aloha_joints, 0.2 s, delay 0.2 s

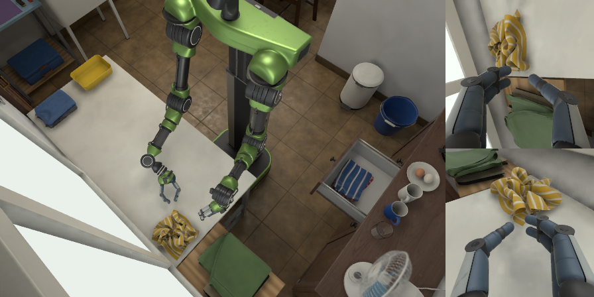R joints -13 16 59 68 -83 2, 582 85 299, 49 75 -46, 86 -51 7, 18, tips 0 -18 146, 12 17 146, -12 17 146. L joints 16 0 111 1 -109 -38, 527 289 372, 62 -25 -74, -69 28 -67, 28, tips 0 23 145, 12 -22 147, -12 -22 147. Torso joints 713. Base. Camera 672 601 1827, -29 -31 -91, -69 73 -3
[0.285, -0.007, 1.931, 0.023, -1.895, -0.657, 0.22, 0.000, 0.023, 0.145, 0.012, -0.022, 0.147, -0.012, -0.022, 0.147, -0.223, 0.285, 1.033, 1.180, -1.446, 0.037, 0.14, 0.000, -0.018, 0.146, 0.012, 0.017, 0.146, -0.012, 0.017, 0.146, 0.713, 0.000, 0.000, 0.000]

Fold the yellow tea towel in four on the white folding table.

[0.285, -0.007, 1.930, 0.023, -1.894, -0.657, 0.22, 0.000, 0.024, 0.145, 0.012, -0.022, 0.146, -0.012, -0.022, 0.146, -0.233, 0.344, 0.927, 1.188, -1.420, -0.003, 0.11, 0.000, -0.014, 0.144, 0.012, 0.014, 0.145, -0.012, 0.015, 0.145, 0.713, 0.000, 0.000, 0.000]
